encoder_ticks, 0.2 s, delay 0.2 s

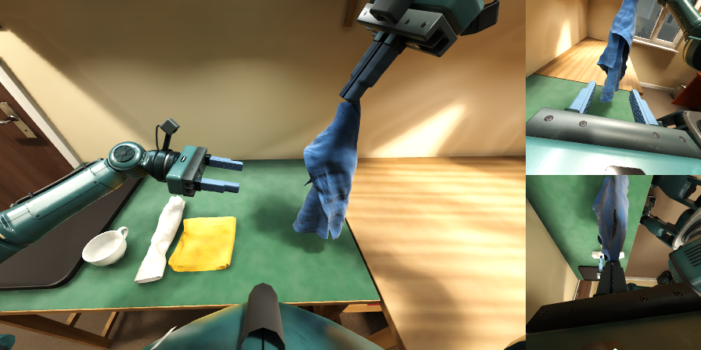R joints 131 45 -95 94 -43 90 129, 401 -133 1231, -1 43 -90, -95 -27 -13, 2. L joints 49 54 -49 113 132 -48 120, 412 59 1058, -1 -98 -19, -100 1 0, 60. Torso joints 372. Base. Head 0 40. Camera 114 0 1310, 77 0 -64, 0 -100 0
3543,2564,964,3120,1560,3075,3516,2,2610,2662,1489,3338,3553,1498,3413,60,372,0,0,2048,2048,2503

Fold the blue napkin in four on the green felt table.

3543,2564,964,3120,1560,3076,3517,2,2615,2665,1460,3383,3495,1587,3470,52,372,0,0,2048,2048,2503
